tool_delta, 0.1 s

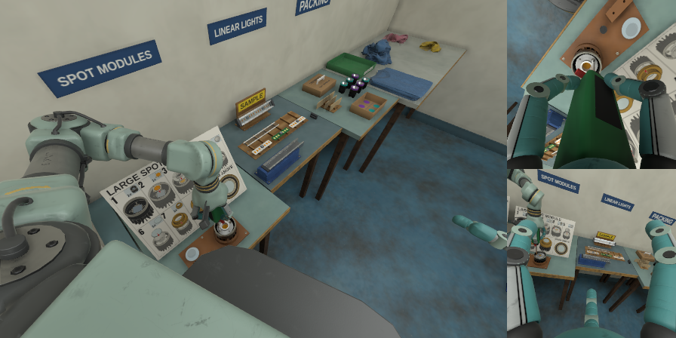R 352 272 159, -63 8 77, 76 22 61, 142, tips 0 -82 147, 71 41 147, -71 41 147. L -113 567 301, 0 100 -1, -86 0 -50, 41, tips 0 27 145, 19 -14 146, -33 -11 146. Base. Head 25 50. Camera 758, 0 77 64, 100 0 0

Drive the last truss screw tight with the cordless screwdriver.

R500500501500500500500 L498499497500499497485t501477490i482524485m532507488 B500500500
